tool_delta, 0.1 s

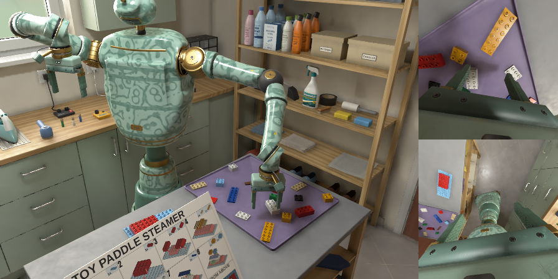R -487 393 1151, 0 100 0, -94 0 35, 110. L 194 773 1004, -1 100 0, -100 -1 -2, 78. Base. Camera 838, 0 45 89, 100 1 0

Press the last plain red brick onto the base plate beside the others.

R500500500 L490437499501500484500 B500500500
